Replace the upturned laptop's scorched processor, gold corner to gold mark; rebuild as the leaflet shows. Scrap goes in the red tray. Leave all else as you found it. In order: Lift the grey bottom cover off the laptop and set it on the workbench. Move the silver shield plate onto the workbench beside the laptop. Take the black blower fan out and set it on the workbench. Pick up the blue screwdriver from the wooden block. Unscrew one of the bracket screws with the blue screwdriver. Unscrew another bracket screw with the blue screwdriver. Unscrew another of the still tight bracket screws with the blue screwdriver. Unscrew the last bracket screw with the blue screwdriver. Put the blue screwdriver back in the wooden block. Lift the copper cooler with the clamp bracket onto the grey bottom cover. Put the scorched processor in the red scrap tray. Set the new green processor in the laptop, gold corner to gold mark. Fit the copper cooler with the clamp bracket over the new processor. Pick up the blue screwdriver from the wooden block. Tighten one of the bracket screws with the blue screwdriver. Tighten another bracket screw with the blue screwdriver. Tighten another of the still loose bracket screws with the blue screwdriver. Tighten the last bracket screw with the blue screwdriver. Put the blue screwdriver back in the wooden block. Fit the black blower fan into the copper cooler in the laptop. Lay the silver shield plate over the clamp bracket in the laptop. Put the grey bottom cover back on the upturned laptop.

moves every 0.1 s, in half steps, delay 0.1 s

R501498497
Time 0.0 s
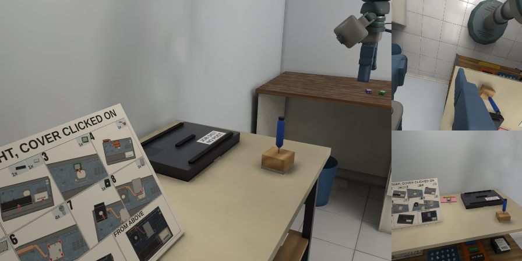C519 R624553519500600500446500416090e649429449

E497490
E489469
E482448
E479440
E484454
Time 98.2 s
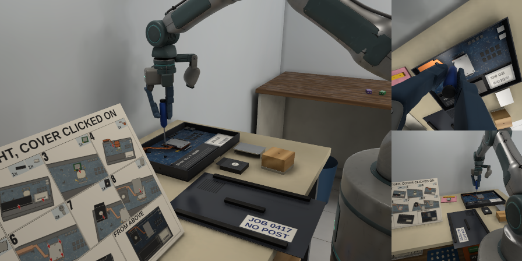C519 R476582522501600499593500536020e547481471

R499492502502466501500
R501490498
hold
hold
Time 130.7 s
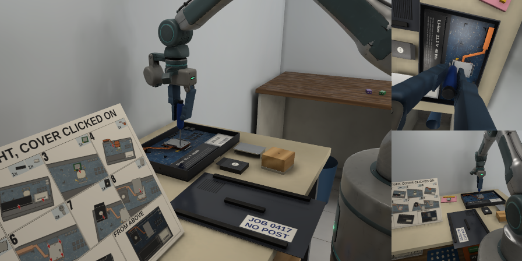C519 R485581515500600500427500568020e553471466

R503506500501522498500
R497506496500454500500
R494504494500406500500
R493502493500378500500
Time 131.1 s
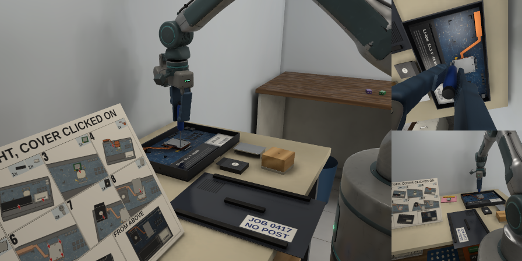C519 R486583516500600500443500582020e553471467

R493504490500372500500
R495504489499372503500
R498504488499374503500
R501504488498374502500
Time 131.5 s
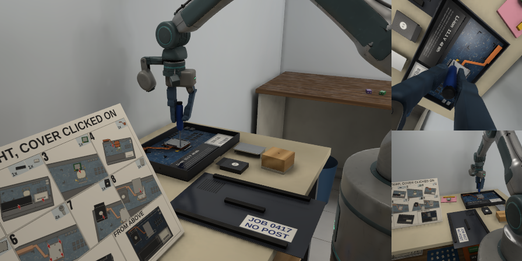C519 R484583514501600500401501512020e552472466

R501504488500372502500
R504504489499372502500
R506504490499372502500
R508504491499372501500
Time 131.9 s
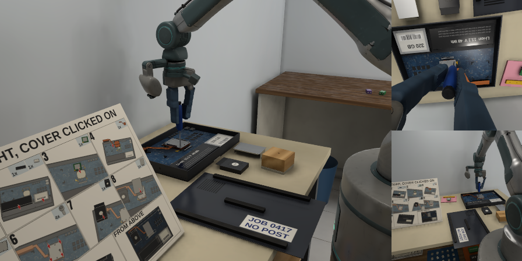C519 R484583512500600500427500431020e552471465

R509504492500372500500
R510504494501372502500
R512504496500372502500
R512504499500372502500
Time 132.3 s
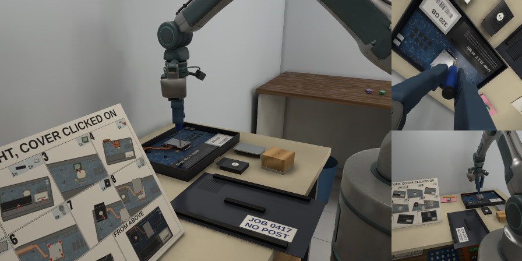C519 R486583511500600500507500400020e553470464

R512504501500372500500
R511504504500372500500
R510504506500372500500
R507504507501372502500
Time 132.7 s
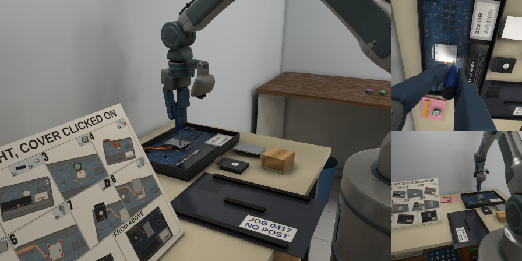C519 R488582511500600500581500442020e554469464

R506504508501372502500
R504504509500372502500
R502502510500382502500
R501496504502422501500
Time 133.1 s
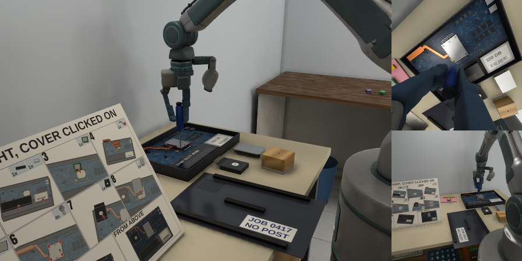C519 R489582513500600499597500526020e555469465

R500490500502466501500
hold
R501490498
hold
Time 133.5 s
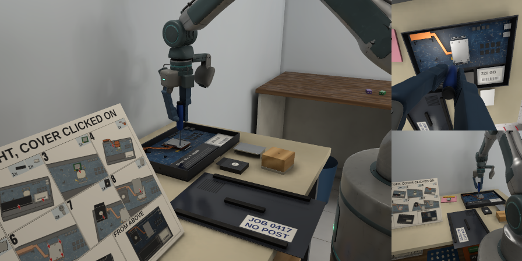C519 R489582514500600500582500557020e555469465

hold
hold
R503498492500550500500
R504496488500600500500
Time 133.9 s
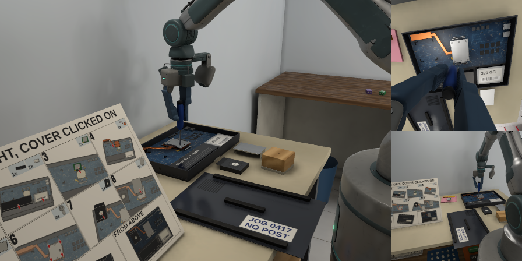C519 R489581514500600500583500556020e555469465

R501496487500626500500
R497496489500626500500
R495500490500626498500
R493498491500626498500
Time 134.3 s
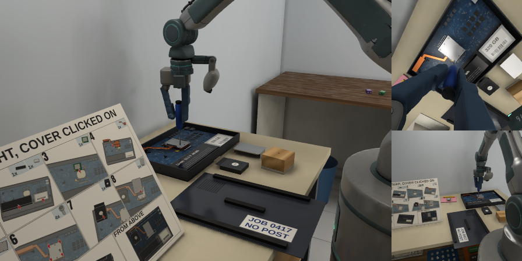C519 R488581512499600500597500474020e556468464

R491498493500626500500
R491496494500626500500
R491496497500626500500
R490496501500626500500
